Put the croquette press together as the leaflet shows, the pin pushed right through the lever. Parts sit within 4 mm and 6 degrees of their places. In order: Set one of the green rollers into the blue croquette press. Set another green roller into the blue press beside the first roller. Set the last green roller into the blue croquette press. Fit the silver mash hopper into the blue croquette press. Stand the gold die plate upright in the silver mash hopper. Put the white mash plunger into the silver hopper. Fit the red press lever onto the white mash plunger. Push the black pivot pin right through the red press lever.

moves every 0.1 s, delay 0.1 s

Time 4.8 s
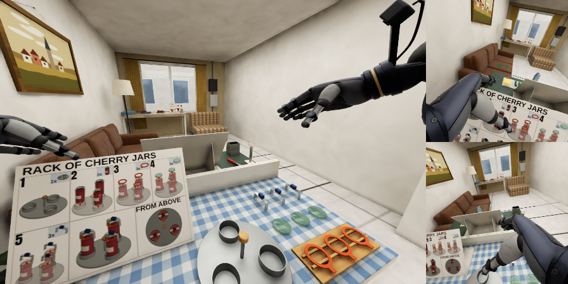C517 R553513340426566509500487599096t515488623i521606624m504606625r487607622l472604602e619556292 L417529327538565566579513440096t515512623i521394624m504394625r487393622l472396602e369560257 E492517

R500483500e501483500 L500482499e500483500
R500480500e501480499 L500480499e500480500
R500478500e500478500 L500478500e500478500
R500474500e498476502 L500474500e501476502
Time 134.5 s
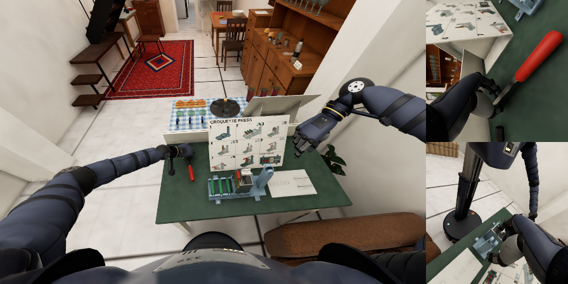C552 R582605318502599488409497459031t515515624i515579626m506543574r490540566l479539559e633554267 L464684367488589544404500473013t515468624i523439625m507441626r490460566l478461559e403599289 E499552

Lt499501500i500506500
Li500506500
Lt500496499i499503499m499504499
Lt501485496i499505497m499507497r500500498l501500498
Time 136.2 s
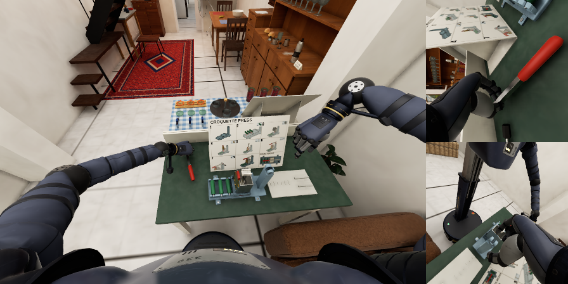C552 R582605318502599488409497459031t515515624i515579626m506543574r490540566l479539559e634554266 L464677367489589544403500477007t516466624i524443625m506444625r490459557l478458551e401596289 E499552

L504447497498515503500t502478492r500498499
L505442497498519503500
L506441497498521503500e490470508
L506441497498521503500e494471509
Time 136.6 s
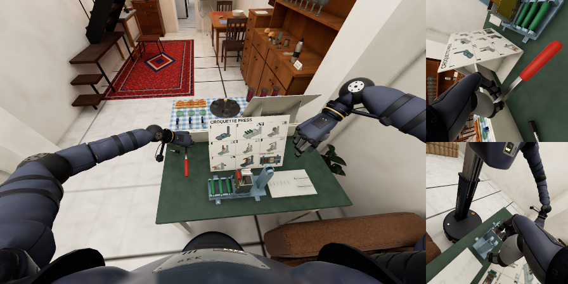C552 R582605318502599488409497459031t515515624i515579626m506543574r490540566l479539559e633554266 L466654366496589545400495501007t516465624i523443626m507444625r490457556l478458551e394585291 E499552

L508444495498521503500
L514450492499522503500
L523462487499522503500
L533475481499521504500
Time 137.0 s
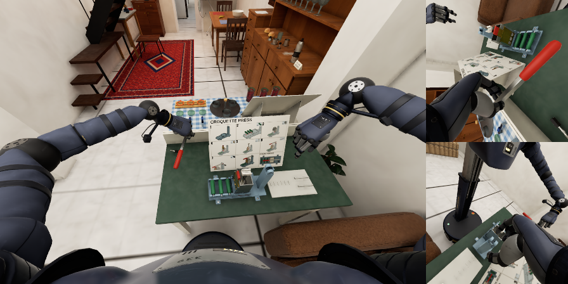C552 R582605318502599488409497459031t515515624i515579626m506543574r490540566l479539559e634554266 L471632363506590544406490532007t516465624i523443626m507444625r490457556l478458551e393574295 E499552

L542487476500521504500e521493518
L548495473500521504500e525497518
L550498472500521504500e530499519
L550499471501521503500t500479491i498512495e533500519
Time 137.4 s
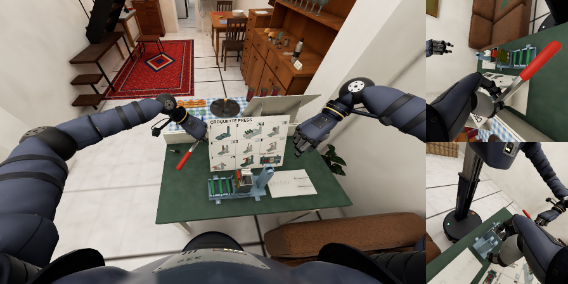C552 R582605318502599488409497459031t515515624i515579626m506543574r490540566l479539559e633554266 L489627352514590540421485560007t516465624i523443626m507444625r490457556l478458551e402572302 E499552

L550499471501520503500e536500518
L550499471501520503500e539499517
L549499471502521503500
L550499471502521503500
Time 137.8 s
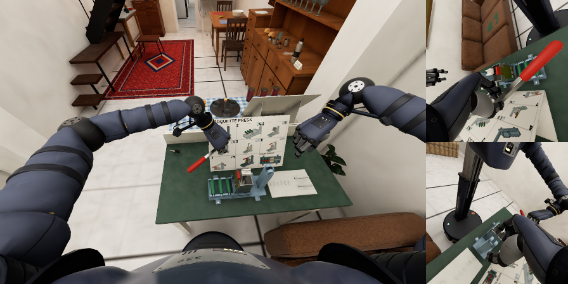C552 R582605318502599488409497459031t515515624i515579626m506543574r490540566l479539559e633554266 L512627339521590537445480581007t516465624i523444625m507444625r490457556l478458551e417571310 E499552

L550499471502521503500
L549499471502521502500e551498508
L547500473502519502500e551496505
L543501475502517502500
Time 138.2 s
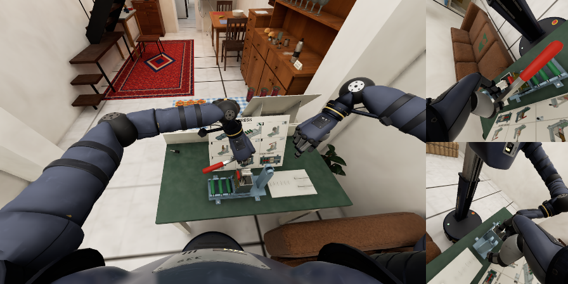C552 R582605318502599488409497459031t515515624i515579626m506543574r490540566l479539559e633554266 L533627326529590532474476593007t516465624i523444625m507444625r490457556l478458551e438572314 E499552

L534502480502514502500
L523504486502510501500
L512505492501506500500
L504504497
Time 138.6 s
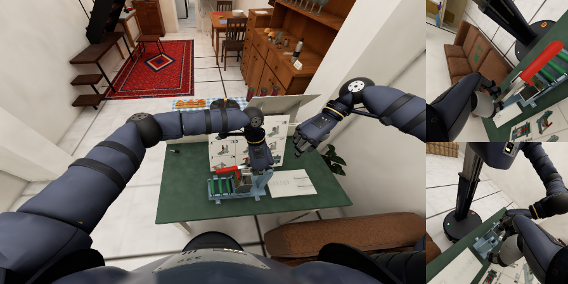C552 R582605318502599488409497459031t515515624i515579626m506543574r490540566l479539559e633554267 L547629319532590528492473596007t516465624i523444625m507444625r490457556l478458551e455571314 E499552

L500502499
hold
hold
L500499500
hold
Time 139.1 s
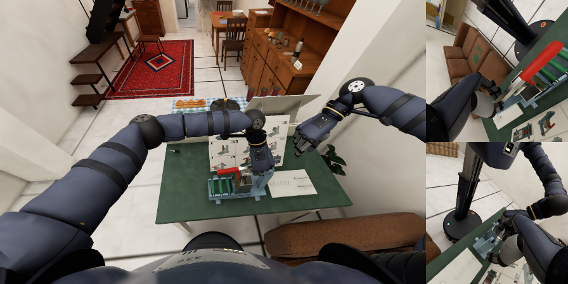C552 R582605318502599488409497459031t515515624i515579626m506543574r490540566l479539559e633554266 L547630318533590528493473596007t516465624i523444625m507444625r490457556l478458551e457572313 E499552

L500500499500501502500
L500501499500502506500
L501502499499502509500
L503502498499502510500
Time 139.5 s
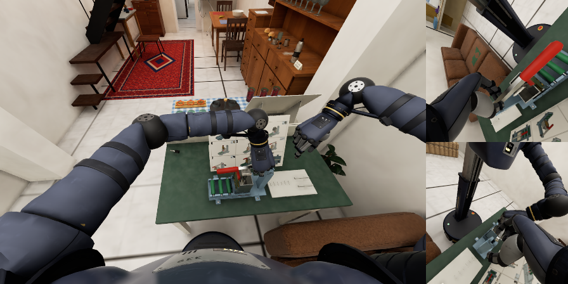C552 R582605318502599488409497459031t515515624i515579626m506543574r490540566l479539559e634554266 L548631318528592527496473596007t516465624i523444625m507444625r490457556l478458551e460572313 E499552

L502503499499502508500
L500503500
L499502499
L499501497
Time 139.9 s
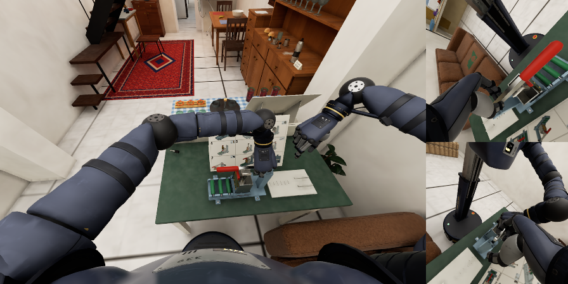C552 R582605318502599488409497459031t515515624i515579626m506543574r490540566l479539559e633554266 L548633318521595525501474597007t516465624i523444625m507444625r490457556l478458551e466571312 E499552

L500500496
L500499496
L500500497499500500500
L500502500496500499500
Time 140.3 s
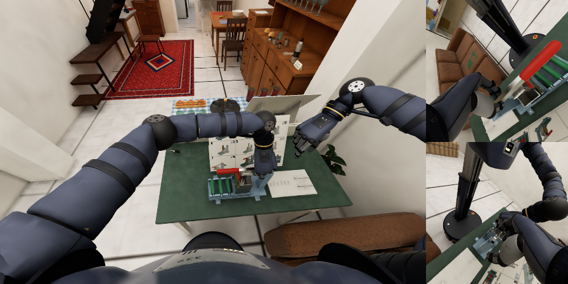C552 R582605318502599488409497459031t515515624i515579626m506543574r490540566l479539559e633554266 L548633317521594525501474597007t516465624i523444625m507444625r490457556l478458551e466571312 E499552

L500503503491500499500
L499505505486500499500
L499506506485500499500t499479493
L499507505486500499500
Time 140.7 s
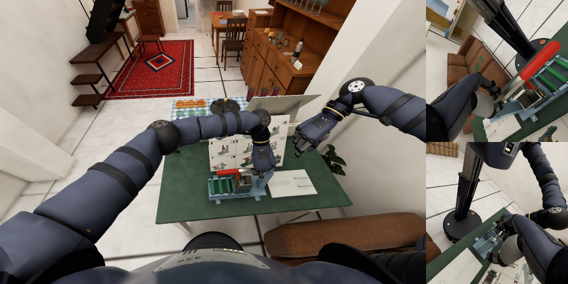C552 R582605318502599488409497459031t515515624i515579626m506543574r490540566l479539559e633554266 L548635318522597510500490599007t516465624i523443626m507444625r490457556l478458551e468574310 E499552

L500506503490500499500
L499506501496500499500
L499505500500500499500
L499504500e498500500
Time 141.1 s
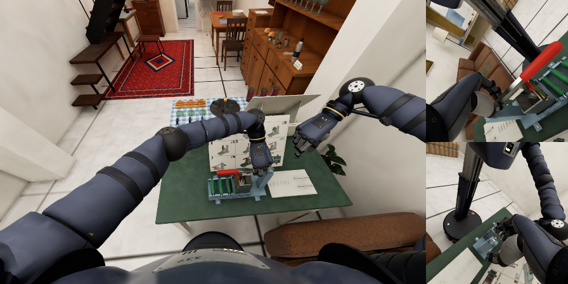C552 R582605318502599488409497459031t515515624i515579626m506543574r490540566l479539559e633554266 L548638318524597498500502600007t515466624i523444625m507444625r490457556l478458551e473578307 E499552

L499502500e499498501
Le499499500
Lt500478491i498510496
hold
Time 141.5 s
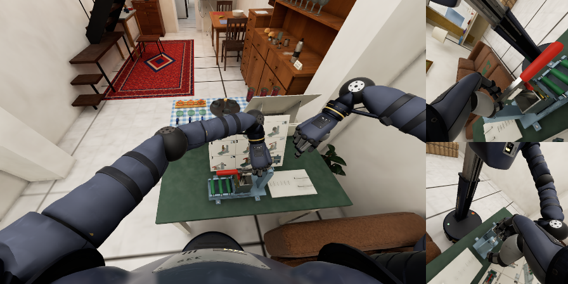C552 R582605318502599488409497459031t515515624i515579626m506543574r490540566l479539559e633554266 L548639318524597499500501600007t515466624i523444625m507444625r490457556l478458551e472578308 E499552

hold
L500501500t500489496i499506498m499505498
Lt500501500i500501500m500501500
Lt500501500i500499500m500499500
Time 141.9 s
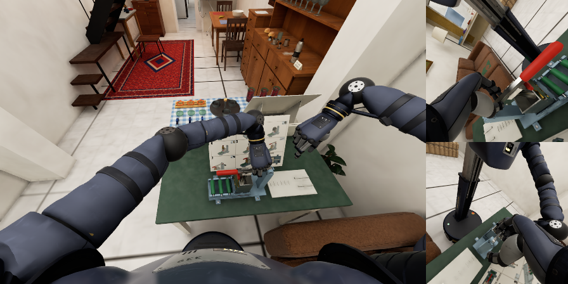C552 R582605318502599488409497459031t515515624i515579626m506543574r490540566l479539559e633554267 L548639318524597499500501600008t515466624i523443625m507444625r490457556l478458551e473578307 E499552

Lt500502500i500497500m500497500
Lt500503500i500496500m500496500
Lt500507500i500491500m500491500r500501502l500501501
Lt500505500m500491500r500503503l500501504
Lr500502506l500501503
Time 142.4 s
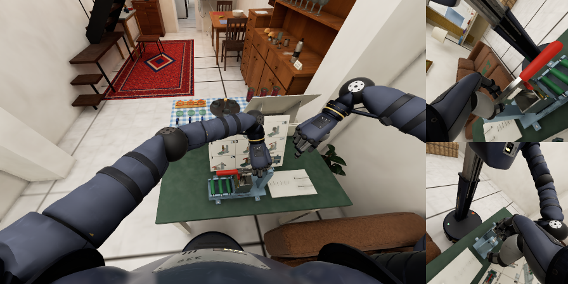C552 R582605318502599488409497459031t515515624i515579626m506543574r490540566l479539559e633554266 L548639318524597499500501600021t515472624i523436626m507437625r490458557l478459552e473578307 E499552

Lr500501504l501501505
hold
Lm499500500r500500502l501501504
Ll500500502
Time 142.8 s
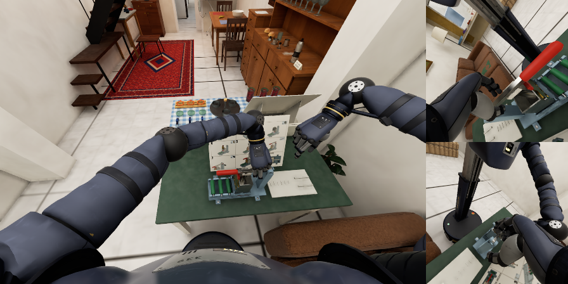C552 R582605318502599488409497459031t515515624i515579626m506543574r490540566l479539559e633554266 L548639319524597499500501600026t515474624i523433626m507432625r490460562l479460557e473578307 E499552

Lr500500502
Lr500500502l500500501
hold
L500497500r500500502
L500491500
L499484500
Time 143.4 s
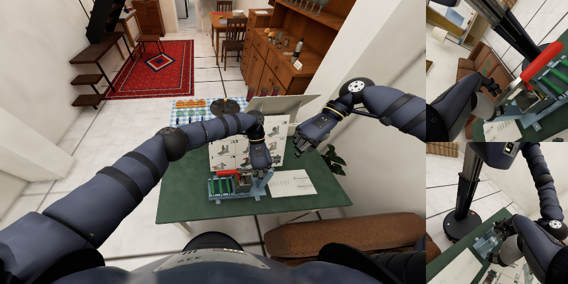C552 R582605318502599488409497459031t515515624i515579626m506543574r490540566l479539559e633554266 L548639318524597499500501600027t515474624i523433626m506432625r490460565l479461560e473578307 E499552

L499476500
L500475500
L500481500
L500489500e497492502
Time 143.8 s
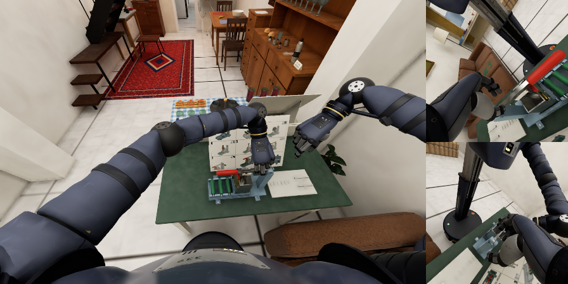C552 R582605318502599488409497459031t515515624i515579626m506543574r490540566l479539559e633554266 L548629319524597499500501600027t515474624i523433626m506432625r490460566l479461560e471574310 E499552

hold
hold
hold
Lt500501500i500498500m500501500
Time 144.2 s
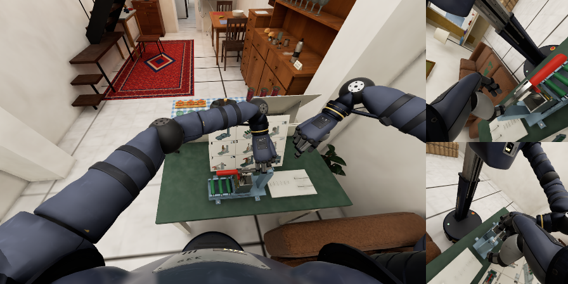C552 R582605318502599488409497459031t515515624i515579626m506543574r490540566l479539559e633554266 L548627319524597499500501600027t515474624i523433626m506432625r490460566l479461560e470573310 E499552

Lt499509502i499489502m500508496
Lt500522502i497475502m499521477
Lt500531499i494471499m500522461
Lt500528497i493475496m500512460
Lt500517497m501503478
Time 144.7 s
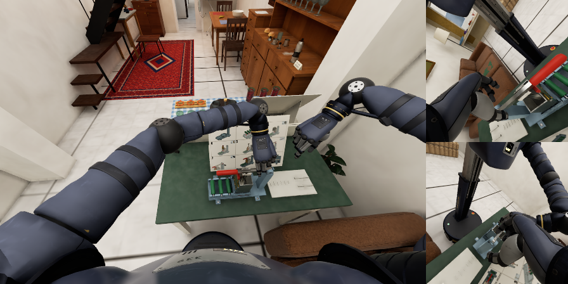C552 R582605318502599488409497459031t515515624i515579626m506543574r490540566l479539559e633554266 L548627319524597499500501600049t515495626i520408628m505454600r490460566l479461560e470573310 E499552

Lm501502492
Lm500500495
Lm500499496
hold
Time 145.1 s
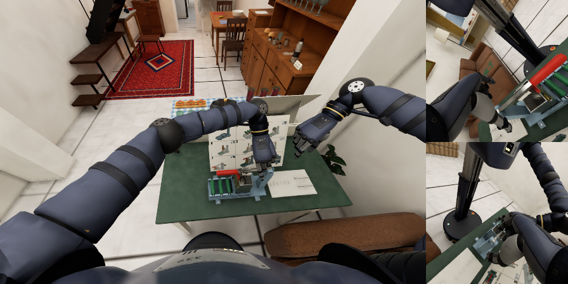C552 R582605318502599488409497459031t515515624i515579626m506543574r490540566l479539559e633554266 L548627319524597499500501600071t515512623i515395624m506458577r490460566l479461560e470573310 E499552

L497499501500498499500t500493501i499513501
L493499501500496499500t500489501i499517501
L485500503501491498500t500487501i500514501
L475500504501485497500t500488500i500513500
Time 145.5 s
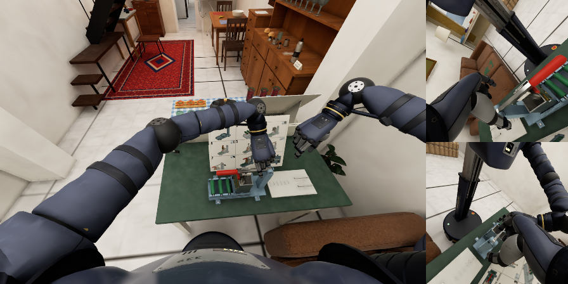C552 R582605318502599488409497459031t515515624i515579626m506543574r490540566l479539559e633554267 L546627319525597500497501600058t515505624i515407625m506456574r490460566l479461560e467573311 E499552

L466500505501479496500t500488500i500513500e438506507
L460500506501476495500t500488500i500512500
L457500507501474495500t500488500
L457500506501473495500t500490500i500505500
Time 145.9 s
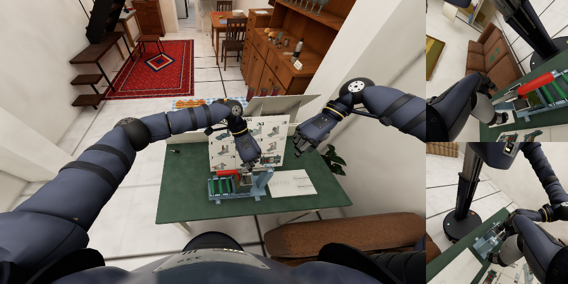C552 R582605318502599488409496459031t515515624i515579626m506543574r490540566l479539559e633554266 L533627322529595510468499595035t515490624i515423625m506456574r490460566l479461560e442576313 E499552

L458500506502473496500t500495500i500502500
L458500506503474496500t500494499i501511498m500500499r500500499l500500499e440497480
L459501507503474496500t500499500i500503500m500500501r499500500l501500500e444494477
L459502508503473497500t501494499i501506499m501500500
